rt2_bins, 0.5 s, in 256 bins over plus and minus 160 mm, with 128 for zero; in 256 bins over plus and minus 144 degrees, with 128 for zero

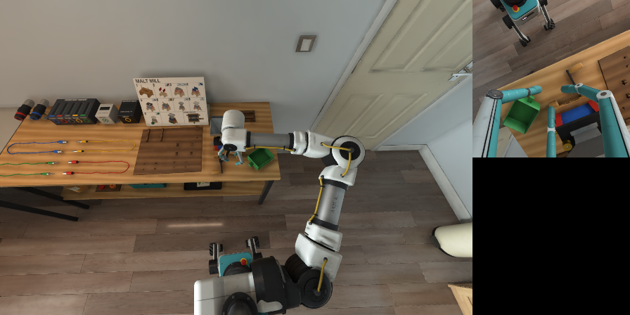R 564 -51 183, 3 1 -100, 86 50 3, 44, tips 0 -28 199, 25 14 199, -25 14 199. Base. Camera 152 -15 978, 47 -6 -88, -13 -99 0

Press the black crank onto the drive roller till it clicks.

0 132 178 90 130 128 114 188 128 126 128 129 129 128 127 129 128 128 128 128
